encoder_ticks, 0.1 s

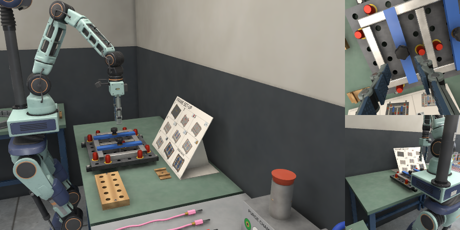R joints -6 19 -44 118 18 49 134, 373 -218 1012, 0 0 -100, 5 100 0, 46. Torso joints 390. Base. Camera 144 -1626 1454, 32 90 -29, 94 -34 -1
1983,2270,1547,3390,2251,2604,3573,46,390,0,0,2048

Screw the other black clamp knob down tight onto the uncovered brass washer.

done
